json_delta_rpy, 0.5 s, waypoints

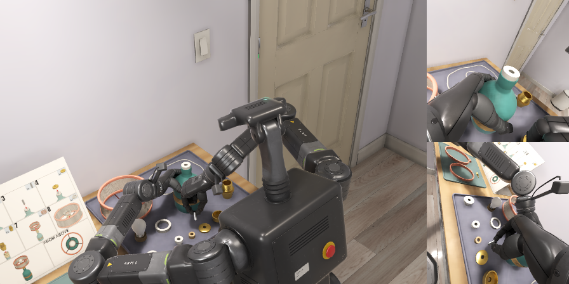R 384 39 844, 0 -1 -100, 73 68 0, 0, tips 15 37 124, 17 56 125, 6 44 66, -9 40 58, -21 39 53. L 493 -30 834, -41 -71 -57, -86 50 0, 96, tips 15 11 122, 21 -105 123, 4 -99 125, -12 -100 122, -28 -99 105. Base. Camera -534 694 1910, 63 -51 -58, -65 -76 -3

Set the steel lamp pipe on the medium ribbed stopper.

{"right": {"position": {"x": 39.3, "y": -75.6, "z": 91.6}, "rotation": {"roll": 0.0, "pitch": 0.0, "yaw": 36.5}, "thumb": {"thumb_x": 1.5, "thumb_y": 12.3, "thumb_z": -4.4}, "index": {"index_x": 1.7, "index_y": -11.6, "index_z": -4.1}, "middle": {"middle_x": 0.0, "middle_y": 0.5, "middle_z": -3.0}, "ring": {"ring_x": -1.0, "ring_y": 1.5, "ring_z": -2.0}, "little": {"little_x": 0.1, "little_y": 0.9, "little_z": -1.0}}, "left": {"position": {"x": 0.4, "y": 0.0, "z": -0.1}, "rotation": {"roll": 0.3, "pitch": 0.2, "yaw": 0.0}, "grip": 0.86, "thumb": {"thumb_x": -0.1, "thumb_y": -4.8, "thumb_z": 1.5}, "index": {"index_x": 0.0, "index_y": 1.9, "index_z": 0.6}, "middle": {"middle_x": 0.0, "middle_y": 6.2, "middle_z": 0.1}, "ring": {"ring_x": 0.1, "ring_y": 4.0, "ring_z": 0.8}, "little": {"little_x": 0.1, "little_y": -0.1, "little_z": 0.2}}, "base": {"forward": -0.1, "left": 0.3, "turn_left": 0.0}}
